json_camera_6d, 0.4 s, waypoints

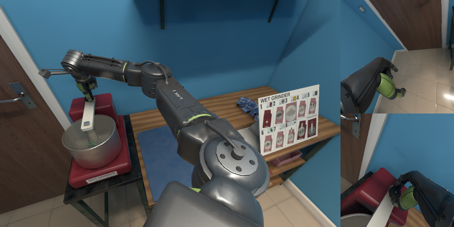R -385 -77 678, -1 77 63, -45 -57 69, 30, tips 13 24 124, 24 69 125, 6 69 125, -10 43 56, -22 42 51. L -485 382 27, 0 77 64, 87 32 -38, 36, tips 15 -12 124, 15 -82 125, 7 -43 74, -10 -40 66, -21 -39 60. Base. Head -61 40. Camera 639, 0 -77 -64
{"right": {"position": [-0.385, -0.077, 0.678], "rotation": [-0.892, 0.283, -0.353, -0.453, -0.567, 0.688], "gripper": 0.030, "thumb": [0.013, 0.024, 0.124], "index": [0.024, 0.069, 0.125], "middle": [0.006, 0.069, 0.125], "ring": [-0.010, 0.043, 0.056], "little": [-0.022, 0.042, 0.051]}, "left": {"position": [-0.485, 0.382, 0.027], "rotation": [0.495, -0.559, 0.665, 0.869, 0.318, -0.380], "gripper": 0.036, "thumb": [0.015, -0.012, 0.124], "index": [0.015, -0.082, 0.125], "middle": [0.007, -0.043, 0.074], "ring": [-0.010, -0.040, 0.066], "little": [-0.021, -0.039, 0.060]}, "base": [0.000, 0.000, 0.000], "head": [-1.066, 0.693]}

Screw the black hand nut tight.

{"right": {"position": [-0.386, -0.077, 0.678], "rotation": [-0.897, 0.277, -0.346, -0.443, -0.569, 0.693], "gripper": 0.047, "thumb": [0.014, 0.011, 0.123], "index": [0.024, 0.081, 0.125], "middle": [0.006, 0.081, 0.125], "ring": [-0.010, 0.042, 0.058], "little": [-0.022, 0.041, 0.052]}, "left": {"position": [-0.485, 0.382, 0.027], "rotation": [0.495, -0.560, 0.664, 0.869, 0.318, -0.380], "gripper": 0.036, "thumb": [0.015, -0.011, 0.124], "index": [0.015, -0.082, 0.125], "middle": [0.007, -0.043, 0.074], "ring": [-0.010, -0.040, 0.066], "little": [-0.021, -0.039, 0.059]}, "base": [0.000, 0.000, 0.000], "head": [-1.065, 0.693]}
